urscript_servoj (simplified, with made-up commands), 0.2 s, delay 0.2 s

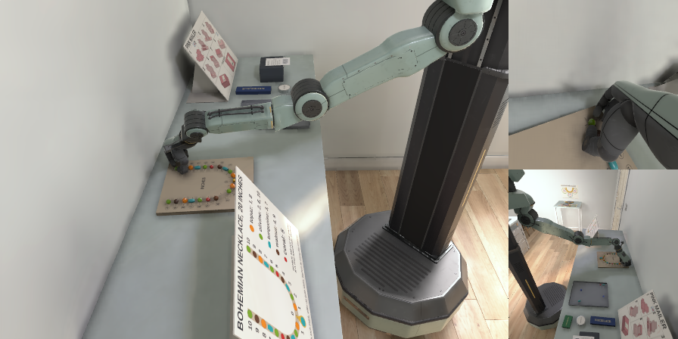R joints 37 58 31 -29 -63 65, 693 -544 12, 13 0 -99, -2 -100 0, 11, tips 22 34 129, 23 77 130, 8 52 86, -13 49 76. Torso joints 572. Base. Camera 1071 451 859, -44 -62 -65, -77 63 -8
servoj([0.6389, 1.0100, 0.5371, -0.5029, -1.0979, 1.1271])
rq_move(230)
set_thumb([0.022, 0.034, 0.129])
set_index([0.023, 0.077, 0.130])
set_middle([0.008, 0.052, 0.086])
set_ring([-0.013, 0.049, 0.076])
set_torso([0.572])
set_base([0.000, 0.000, 0.0000])

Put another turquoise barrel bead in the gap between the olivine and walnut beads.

servoj([0.6414, 0.9889, 0.6181, -0.4882, -1.1492, 1.0932])
rq_move(229)
set_thumb([0.022, 0.035, 0.128])
set_index([0.023, 0.078, 0.130])
set_middle([0.008, 0.052, 0.089])
set_ring([-0.013, 0.049, 0.079])
set_base([0.000, 0.000, -0.0003])
